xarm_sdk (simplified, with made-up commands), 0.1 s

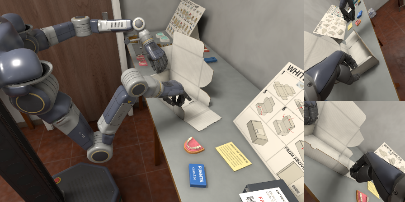R 506 -295 117, 31 0 -95, 95 -1 31, 0, tips 14 39 124, 21 48 125, 4 49 125, -12 51 122, -28 90 109. L 616 0 90, 14 -3 -99, -2 100 -3, 22, tips 15 -28 124, 21 -63 125, 4 -66 125, -12 -67 122, -28 -69 109. Base. Camera 123 -757 598, 40 67 -62, 84 -54 -3
right.set_servo_cartesian([506.0, -294.7, 117.2, 162.1, 0.2, 89.6])
right.set_gripper_position(0)
right.move_thumb(14.1, 38.9, 123.8)
right.move_index(21.4, 48.3, 124.9)
right.move_middle(4.2, 48.8, 124.6)
right.move_ring(-12.4, 50.6, 121.9)
right.move_little(-28.1, 90.1, 109.0)
left.set_servo_cartesian([616.4, 0.5, 90.0, -178.2, 8.1, -178.4])
left.set_gripper_position(196)
left.move_thumb(15.1, -27.6, 124.5)
left.move_index(20.8, -63.1, 124.6)
left.move_middle(3.8, -66.3, 124.9)
left.move_ring(-12.4, -66.5, 122.0)
left.move_little(-27.6, -68.8, 109.3)
base.move(0.0, 0.0, 0.0)

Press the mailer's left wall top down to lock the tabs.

right.set_servo_cartesian([507.7, -294.7, 116.7, 162.2, 0.2, 89.6])
right.move_thumb(15.1, 42.3, 122.8)
right.move_index(22.0, 49.6, 125.0)
right.move_middle(4.3, 48.6, 124.6)
right.move_ring(-12.5, 50.5, 122.0)
right.move_little(-27.7, 90.2, 109.0)
left.set_servo_cartesian([616.6, 4.8, 71.3, -180.1, 7.9, -178.8])
left.set_gripper_position(252)
left.move_thumb(15.3, -27.5, 124.5)
left.move_index(22.5, -75.9, 127.7)
left.move_middle(3.8, -66.4, 124.9)
left.move_little(-27.8, -68.1, 109.4)
base.move(0.0, -0.2, 0.0)
